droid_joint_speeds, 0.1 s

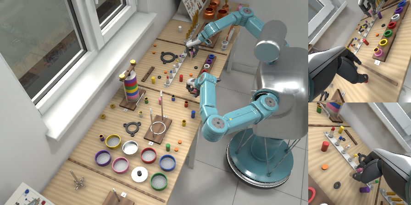R joints 122 42 -93 105 70 -70 56, 629 -150 101, 1 0 -100, 98 20 1, 5, tips 15 31 124, 16 57 126, 6 44 67. L joints 126 58 -95 131 74 -64 50, 513 157 90, 1 -1 -100, -88 48 -2, 24, tips 15 -20 124, 15 -74 126, 7 -43 74. Torso joints 109. Base. Camera 257 1118 1177, 30 -57 -76, -91 -41 -5

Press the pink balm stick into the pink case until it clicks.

[0.01, -0.30, 0.11, 0.41, -0.05, -0.18, 0.39, 1.00, -0.004, 0.019, -0.010, 0.000, -0.016, -0.011, 0.000, 0.001, -0.009, -0.05, 0.76, 0.09, -0.07, 0.50, 0.14, -1.18, 0.75, 0.000, 0.000, 0.000, 0.000, 0.000, 0.000, 0.000, 0.000, 0.000, 0.000, 0.000, 0.000, 0.00]
